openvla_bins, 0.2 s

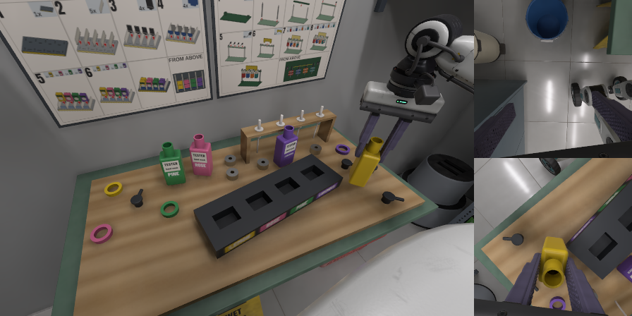R 328 -11 541, 0 74 67, -91 -28 31, 39. L -400 386 181, 0 75 67, 85 -35 40, 128. Base. Head -32 42. Camera 507, 0 -75 -67

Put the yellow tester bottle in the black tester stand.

94 127 112 129 139 137 48 128 128 128 128 128 128 255 128 128 128 128 128
